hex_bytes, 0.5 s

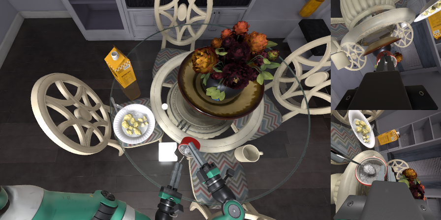R 105 608 75, -45 26 86, 22 -89 39, 7. L 58 679 -1, 33 21 92, -86 -33 38, 7. Base. Head 42 69. Camera 801, 0 93 36, 100 0 0

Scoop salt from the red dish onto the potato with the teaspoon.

7D17FA82485B80287CFFF77E8446999859BC6B5F34800800800800800
